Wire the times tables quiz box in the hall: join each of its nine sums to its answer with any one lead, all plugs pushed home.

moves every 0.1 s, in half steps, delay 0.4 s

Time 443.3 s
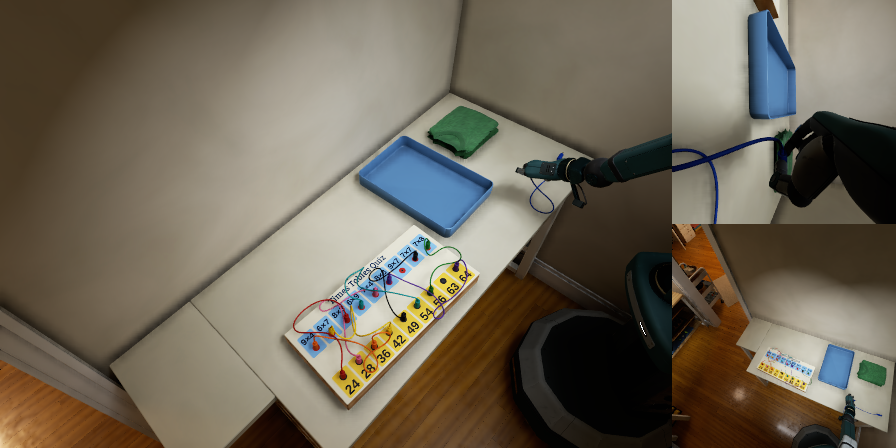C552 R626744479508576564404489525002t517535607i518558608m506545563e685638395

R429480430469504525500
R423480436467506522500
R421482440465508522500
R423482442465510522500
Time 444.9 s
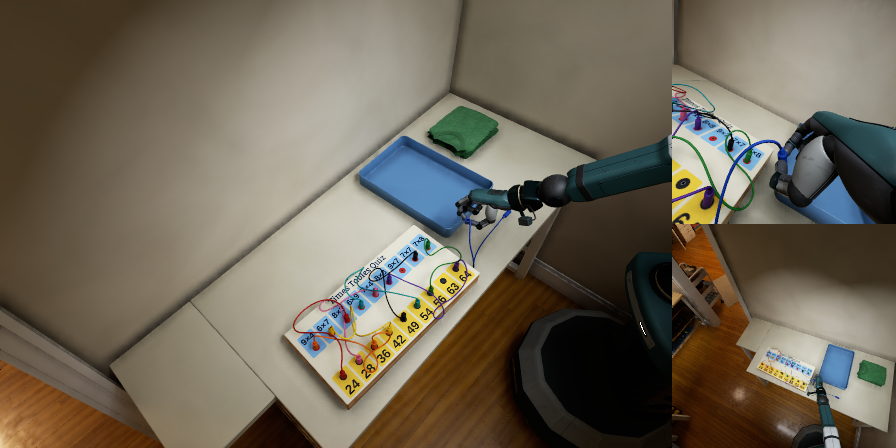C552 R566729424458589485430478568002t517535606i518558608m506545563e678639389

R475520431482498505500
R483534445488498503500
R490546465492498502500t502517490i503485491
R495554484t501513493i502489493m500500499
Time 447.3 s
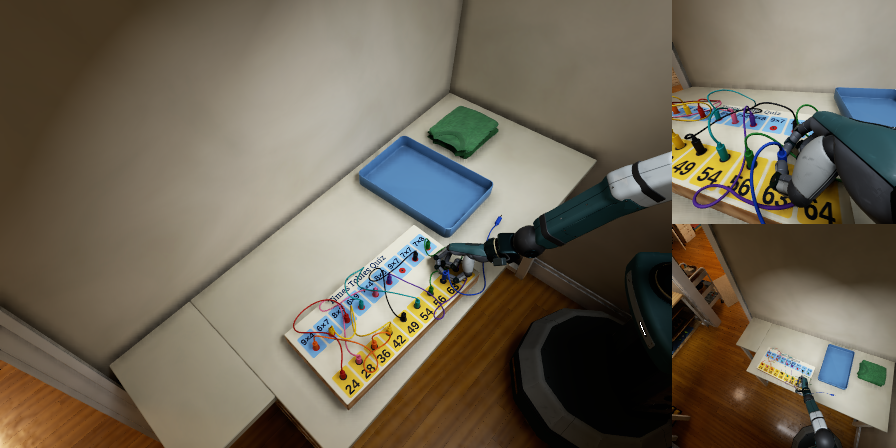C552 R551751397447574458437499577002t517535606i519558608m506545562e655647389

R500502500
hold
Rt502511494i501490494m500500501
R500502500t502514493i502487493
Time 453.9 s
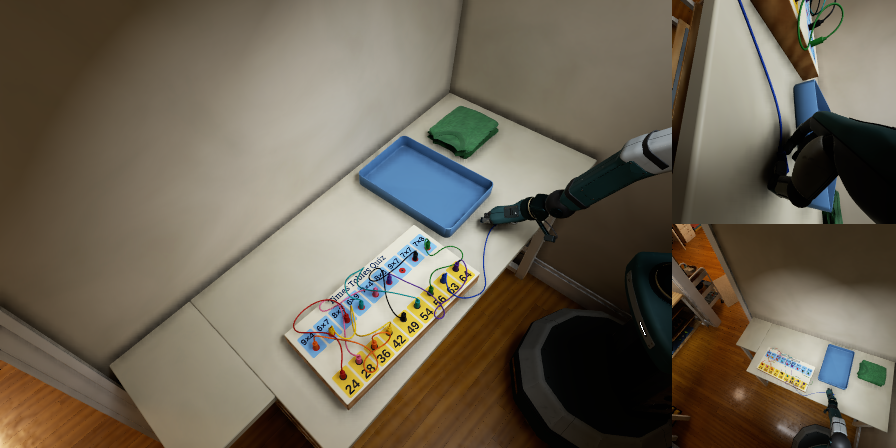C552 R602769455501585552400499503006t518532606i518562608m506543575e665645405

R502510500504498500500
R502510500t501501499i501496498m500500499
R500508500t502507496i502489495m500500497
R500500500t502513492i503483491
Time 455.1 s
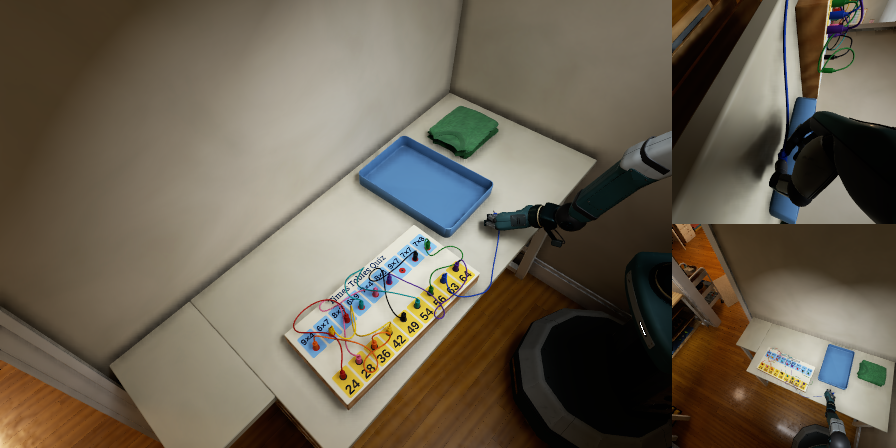C552 R601764455488567574401500483001t518535607i518558607m507544570e665645404

Rm500500497
R500498500
R500488500
R498472500496502502500m500501499
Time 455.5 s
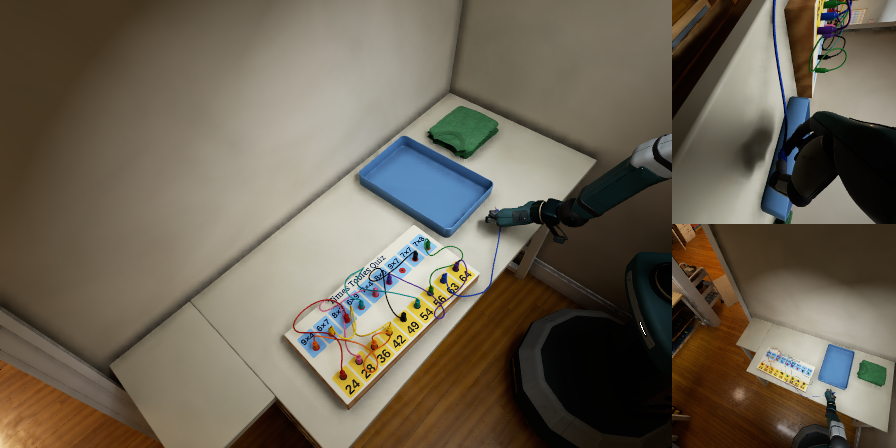C552 R601760455488567573401500483001t518535606i518558608m507544566e668643401

R490448494486508507500
R479430485475514515500
R469424478465520520500
R461428472457524524500
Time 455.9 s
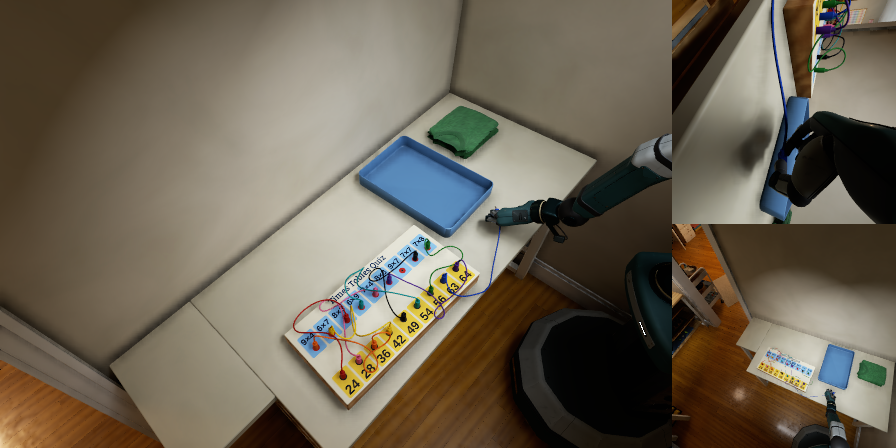C552 R601759455488567574401500483001t518535606i518558608m507544563e669643401

R452440466455524524500t501509494i502492496
R442450459455522524500t501511493i502491495
R436458455453522524500t501513492i502489494
R434462449453522522500t501514491i502487493
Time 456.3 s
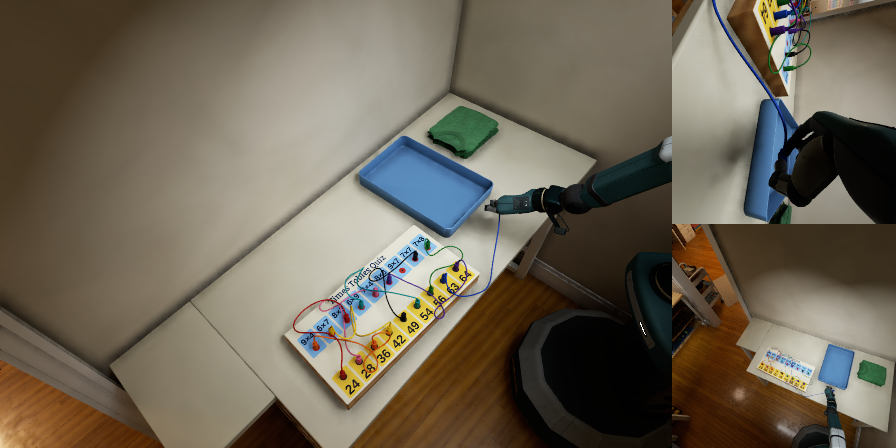C552 R597746452487577562401488495002t518535606i518558608m507545562e679639393

R435464447453522522500t502516490i503486492
R432466449453522520500t502518489i503484491
R430466449453522518500
R428468448453522518500
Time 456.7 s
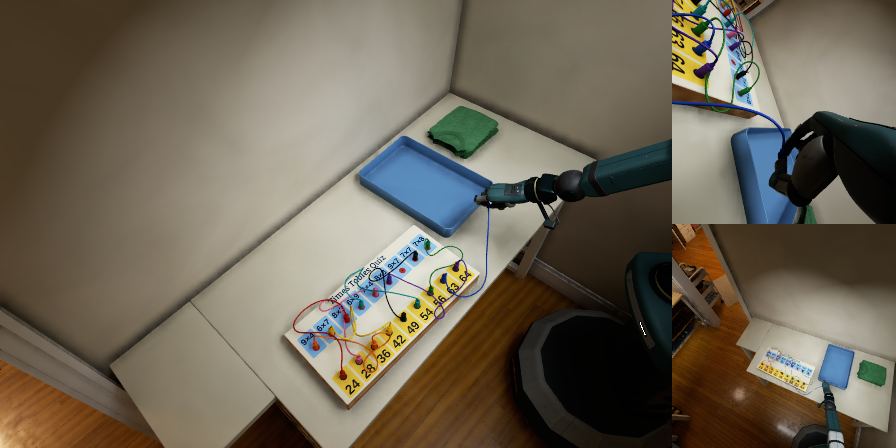C552 R585735443481591536406472519002t518535606i519558608m507545562e683638389

R426474448455522516500
R422480450457520514500
R420484452459518512500
R420488454461518510500
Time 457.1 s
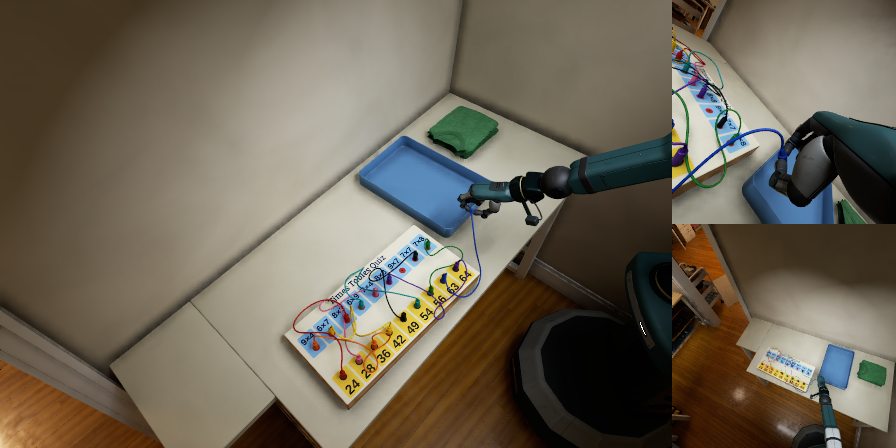C552 R570727432470595506416471545002t518535606i519558608m507545562e680638389

R418492454463516510500
R418500454466516508500
R422512454472512507500
R428524456478508505500
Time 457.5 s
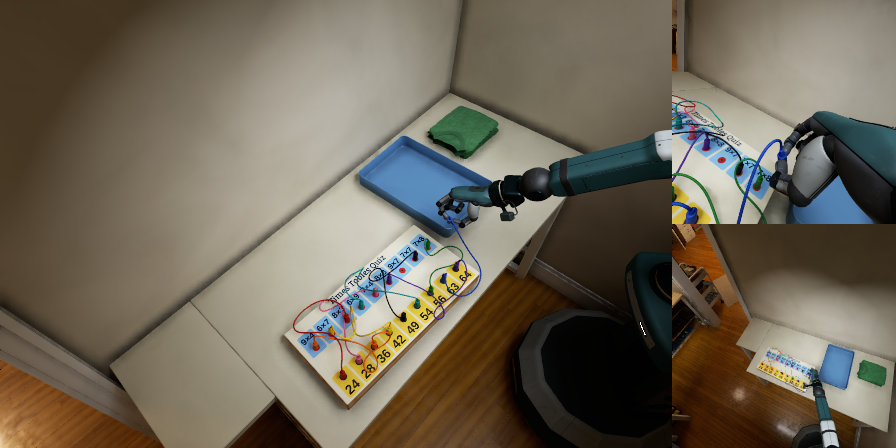C552 R553722421460590481427481566001t517535606i520558608m507545562e671640390

R442540467486504503500
R461554478492502504500t503519489i503482488
R481558489
R494558496t503517490i503484490
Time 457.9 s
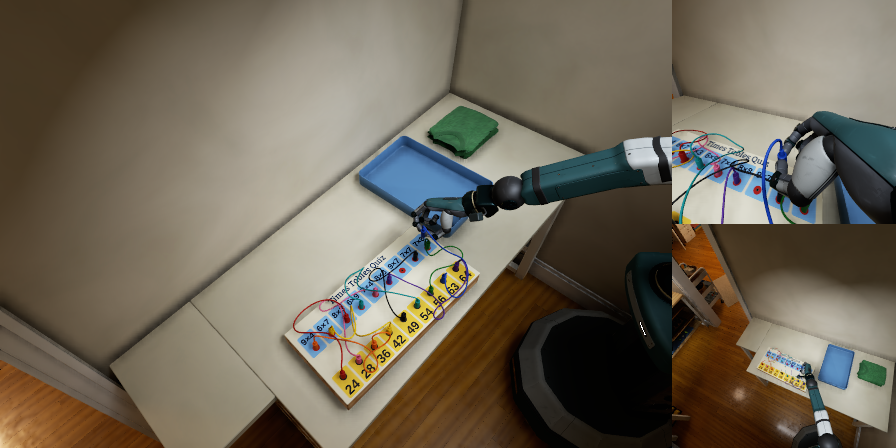C552 R535722410452580465436495576001t517535606i520558608m507545562e658645391

R500558500t502514493i503487493m500501499
R502554502t501509495i502491495
R502542502
R502524500
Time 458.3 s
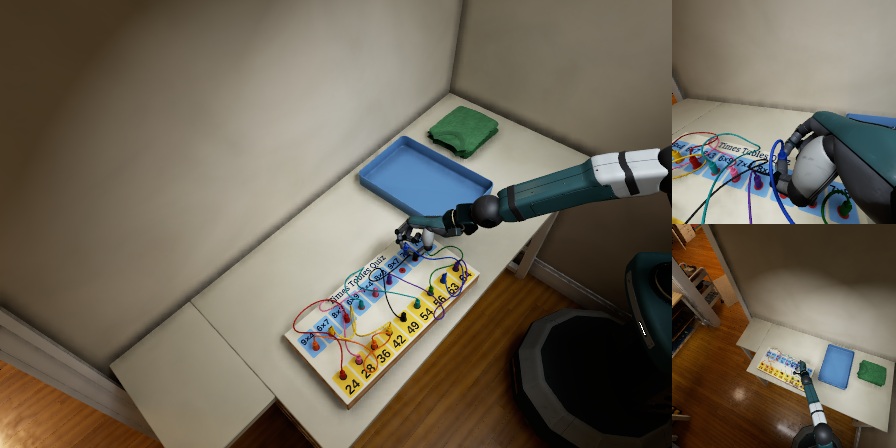C552 R525733405450577459437500578002t517535607i518558608m507545562e648651391

R502512500m500500501
hold
hold
hold
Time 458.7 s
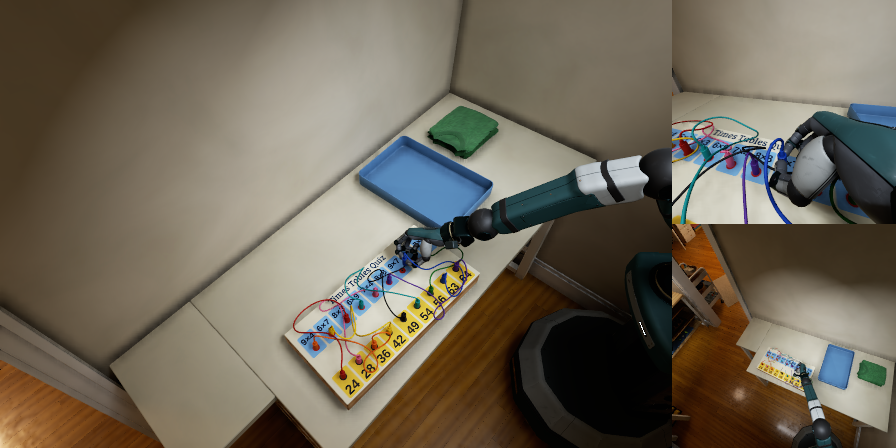C552 R525744405450576460437500578002t518535607i519558608m507546562e643655392

R498492502500500502500
R494486506500502504500
R489480513498504508500
R485480519498506510500
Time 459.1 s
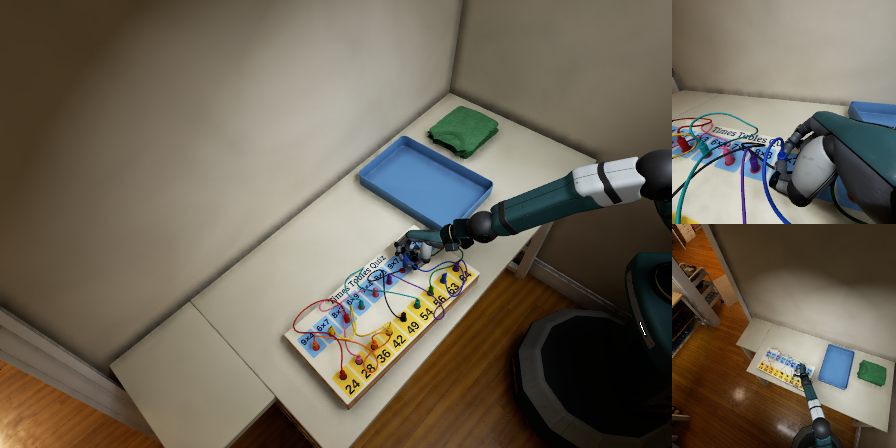C552 R526745405450576460437500578002t518535607i519558608m506546562e642655392

R483494521
R483512517500502502500
R489518511
R498518506
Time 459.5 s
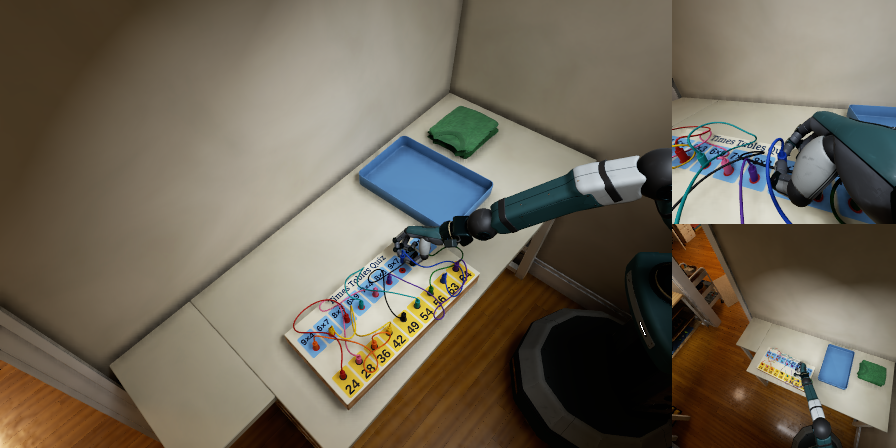C552 R524742407446574460439498579002t518535607i519558608m506546563e643655393

hold
hold
hold
R504508496
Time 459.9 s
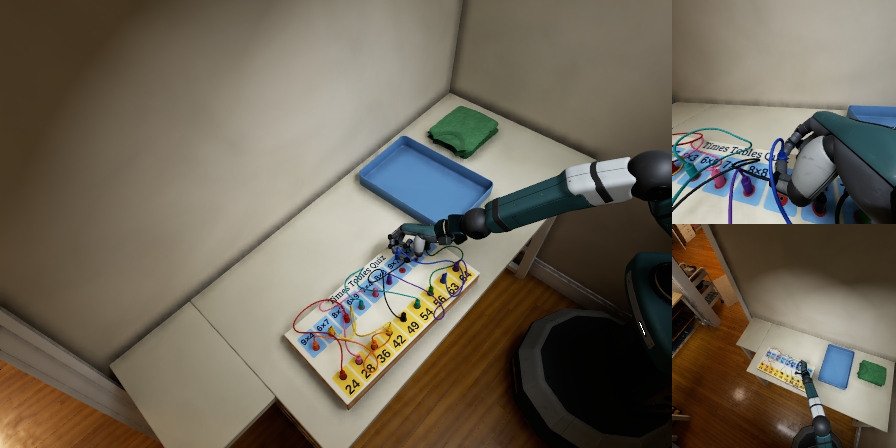C552 R521744410444573461440497580002t518535607i519558608m506546563e640657394

R506516492498500500500
R506524492
R504526494
R506518494
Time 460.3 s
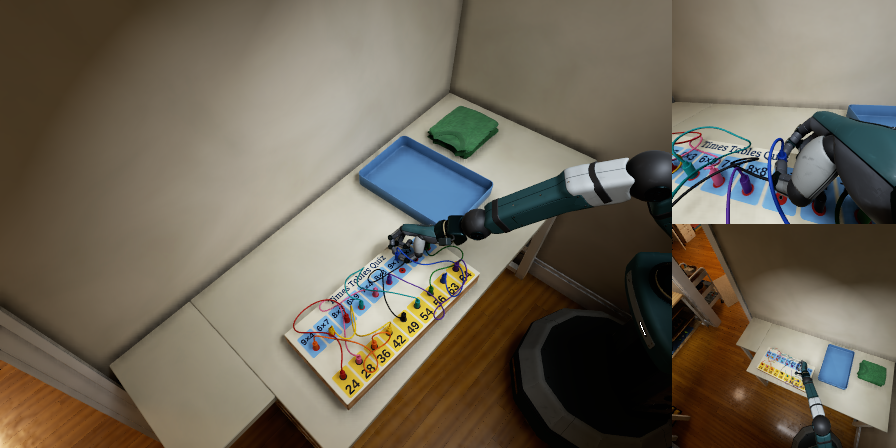C552 R521745410444573461440497580002t518535607i519558608m506546563e640658394

R510506492500498500500
R512500491
R510500490
R506506492
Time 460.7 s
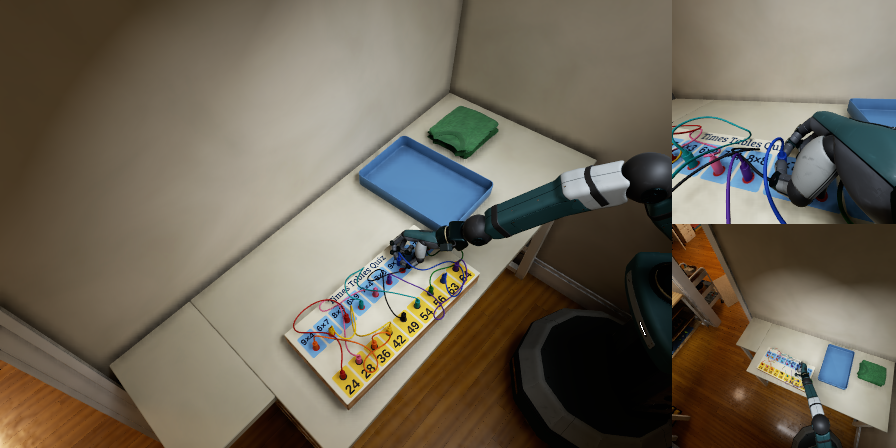C552 R522750409444573460440498580002t518535607i519558608m506546563e638659394

R502508496
R500508498
R500506500
Rt501511494i501490494
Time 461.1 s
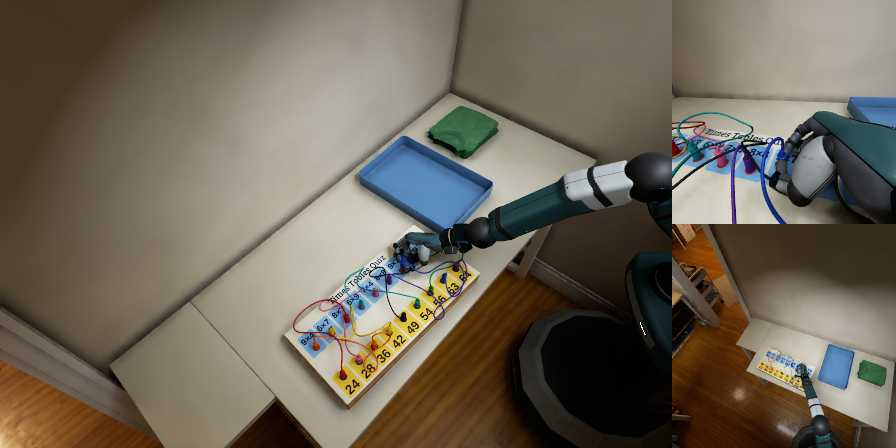C552 R524750407444573460440498580002t518535607i519558608m506546563e639658394

Rt501513493i502488493
Rt502515492i503486492
Rt502517490i503485490
Rt502519488i503482488
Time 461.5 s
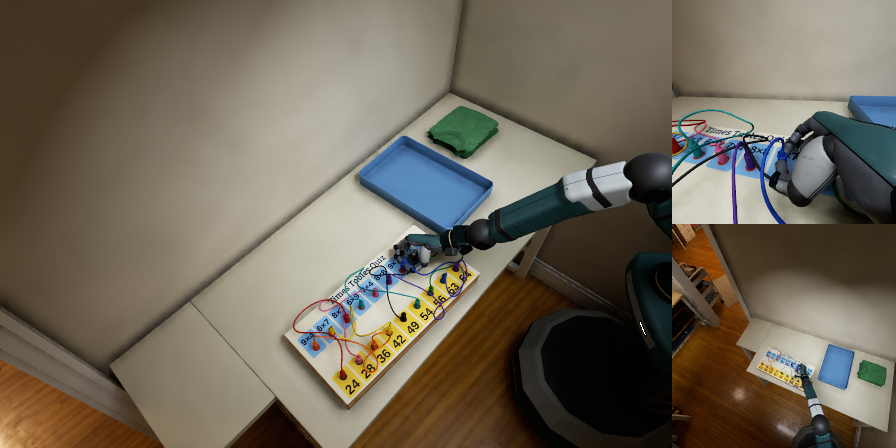C552 R525751406444572460440498580002t518535607i519558608m507546563e639658394

R500506500
R500508500
R500512500
R500518500
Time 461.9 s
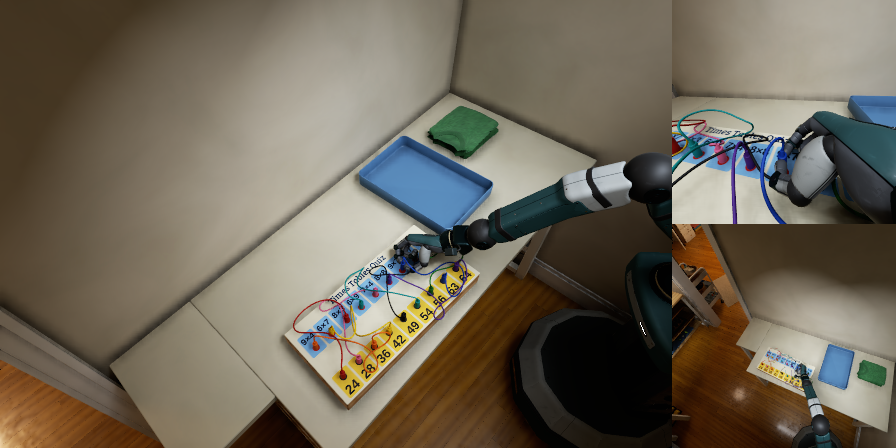C552 R525751406444573460440498580002t518535607i519558608m507546563e639658394

R502524500
R504524498
R502528498
R500530498
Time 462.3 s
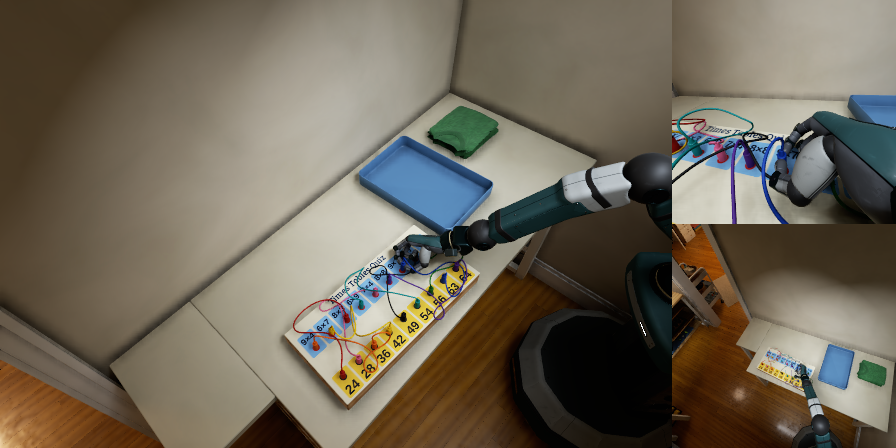C552 R525752406444573460440498580002t518535606i520558608m507546562e638659394

R500528498
R500526496
hold
hold
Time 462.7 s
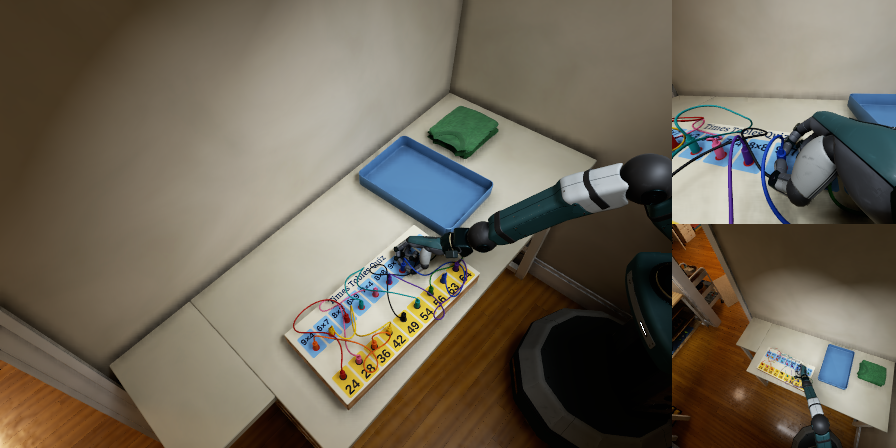C552 R525754407444572460440497580002t519535606i520558608m507545562e638660394

R500518496
R500520496
R500522496
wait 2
R500512498t500516491i501484490m500500502
R500502500t499507497i500494495m500499505
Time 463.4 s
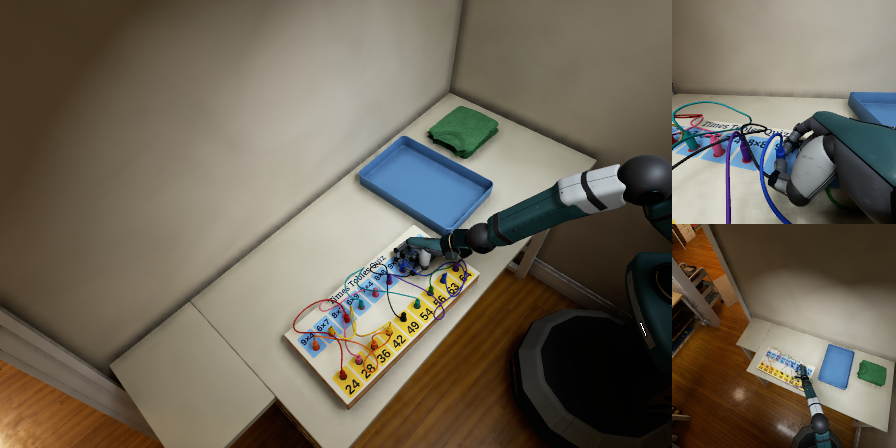C552 R525755407444573460439497580002t519535606i520558608m507545562e637660394

R500498500t498495500i499506499m499499509
R502496500t497492500i498512500m499501508
R506488500t498491499i498514501m499500508
R512478505500502500500t499492501i498508501m499500508
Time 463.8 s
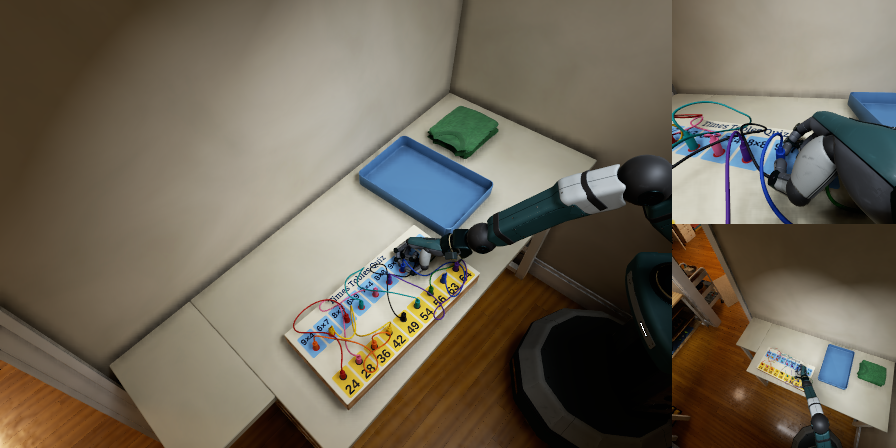C552 R525755407444573460439497580002t520535606i520558608m507545562e637660394

R521456513502500496500t500496500m500500508
R529434517506498492500
R529418519513494487500m500500501
R529416519517488481500i500499500m500500497
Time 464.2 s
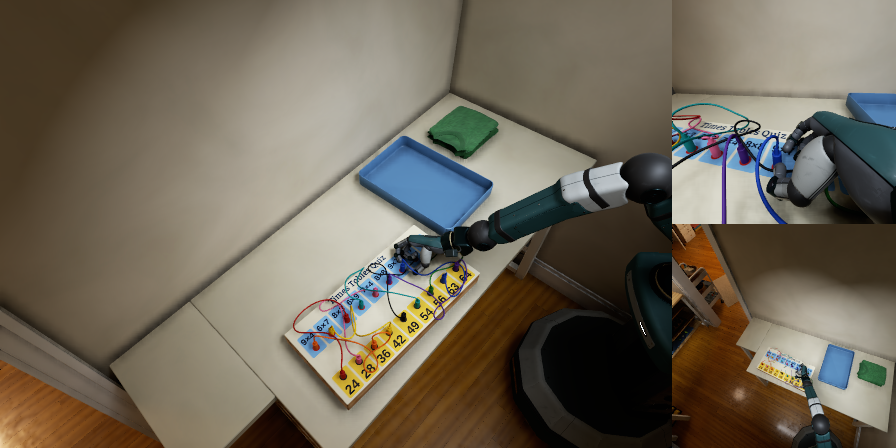C552 R526754408444573460440498580013t517528606i518568608m506544571e638659394

R529418521521484479500
R529426521521482479500m500500497
R521446517515486483500
R513466513511490489500
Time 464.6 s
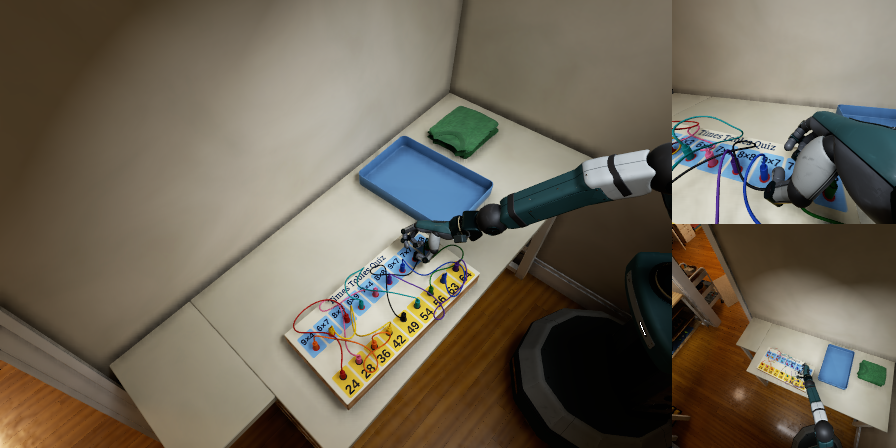C552 R532741412449578464438497579018t517524606i517570608m506544578e648651394

R506484506
hold
hold
hold
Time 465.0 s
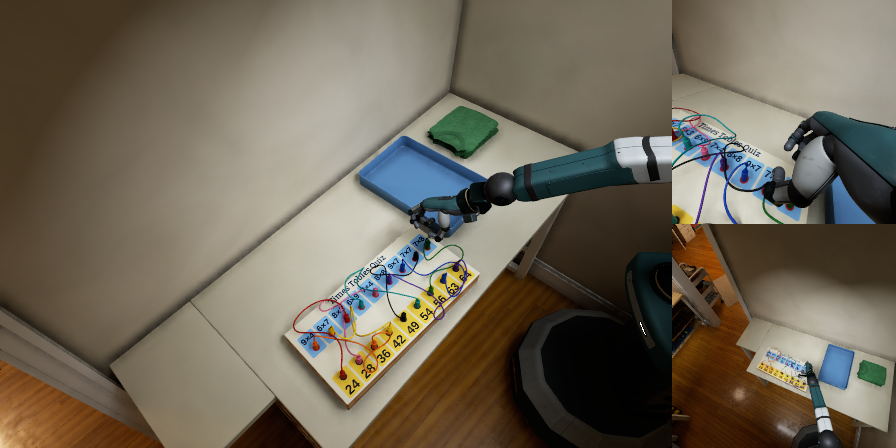C552 R538726416465589470429496571017t517524606i517569608m506544574e657646393

R512496507502500498500t498490503i498511503
R529488515504498496500t498485511i498517512
R553478527508498494500t497485512
R572470538510498494500t498491508
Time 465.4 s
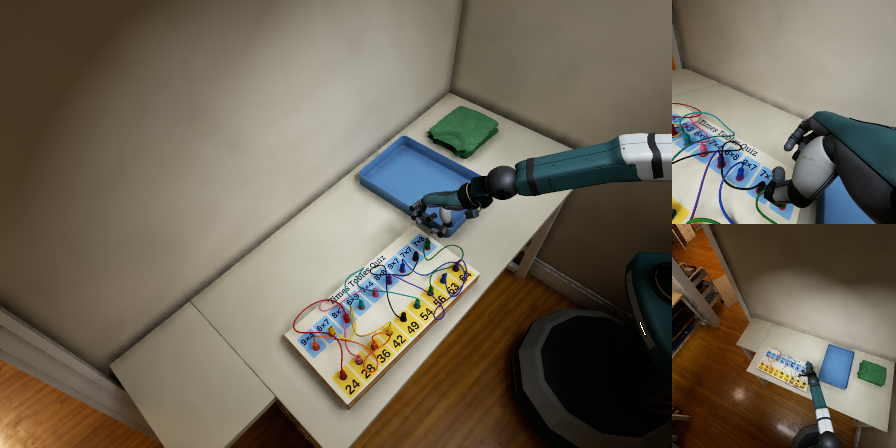C552 R539724417468590472428496569017t517524606i517569608m506544574e658646393

R584466544512498493500t499497503
R588464546512498491500t500499501
R588464548512500491500t501499501
R590464550513500489500t501499500
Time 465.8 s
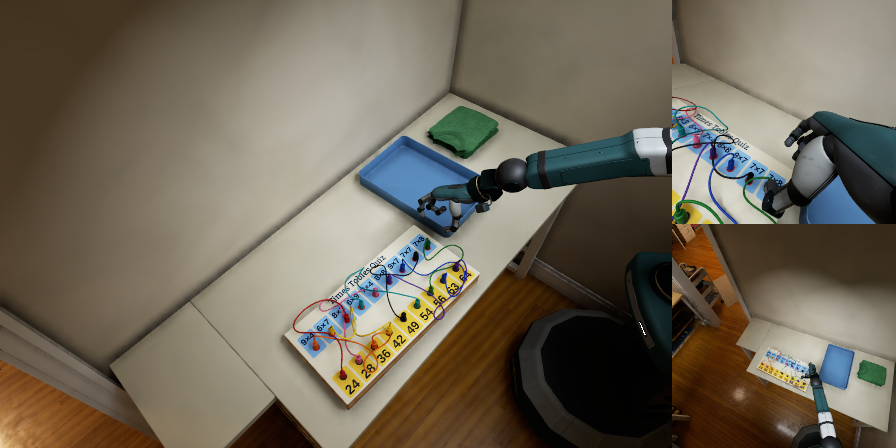C552 R548721421471593476427495568040t515510617i515586619m506544574e663643392

R588464548513500489500
R580468544510500490500
R560476535508500492500
R539484524504500494500
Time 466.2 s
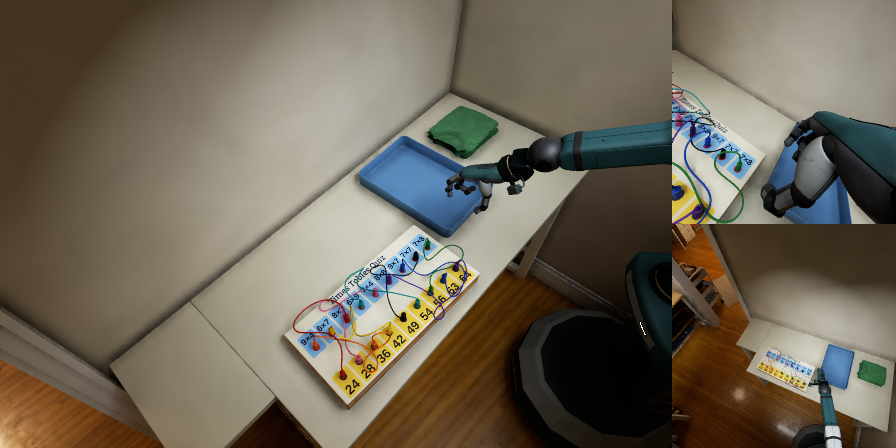C552 R567713431476596484426493567043t515507619i515586620m506544574e678639389

R519492515502500496500
hold
hold
hold
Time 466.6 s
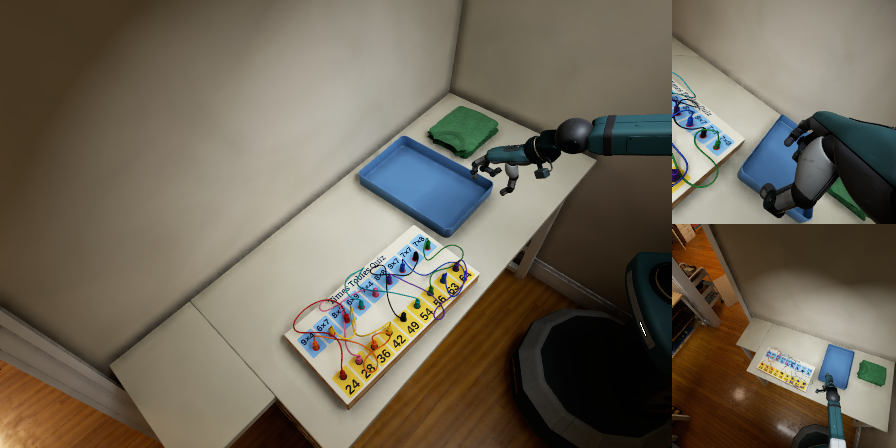C552 R582707439482598491426492567043t515507619i515586620m506544574e690637385

hold
hold
hold
hold
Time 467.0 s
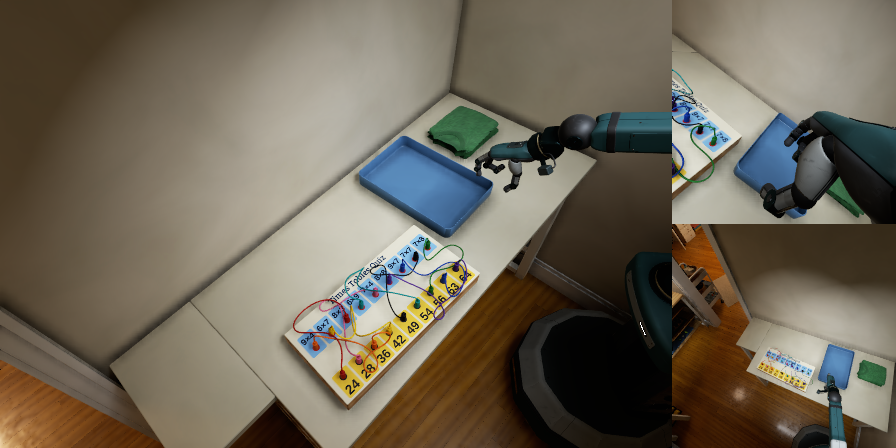C552 R584706440483598492426493567043t515507619i515586620m506544574e691637385

hold
hold
hold
hold
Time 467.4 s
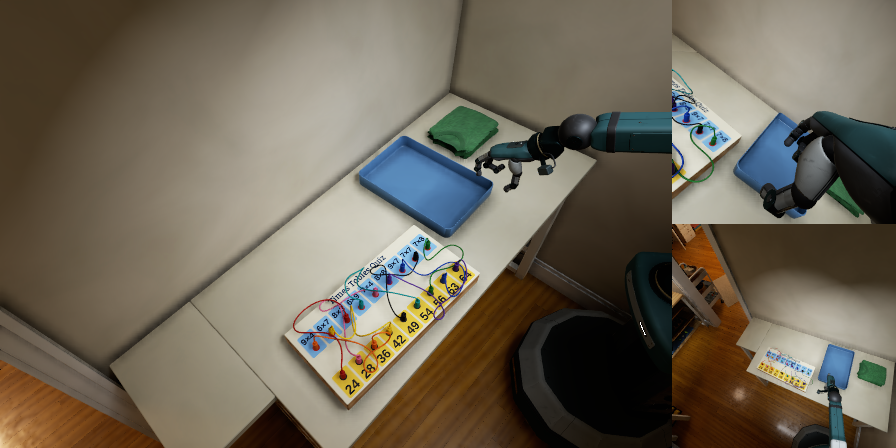C552 R584706440483598492426493567043t515507619i515586620m506544574e691637385

hold
hold
hold
hold
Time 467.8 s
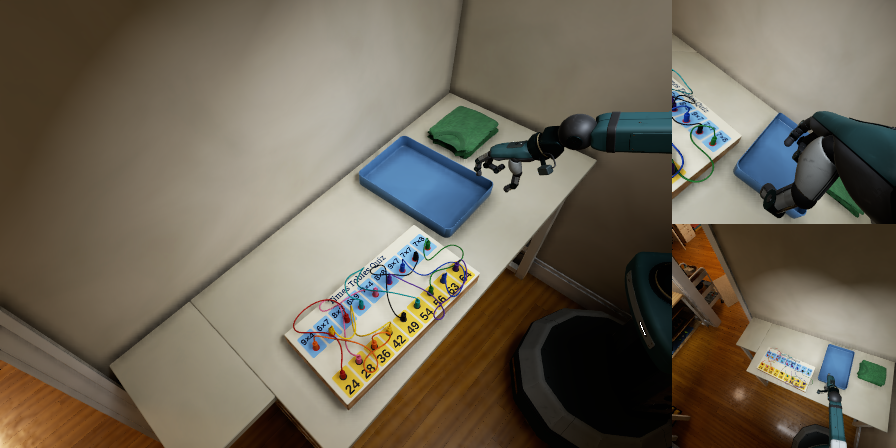C552 R584706440483598492426493567043t515507619i515586620m506544574e691637385

done
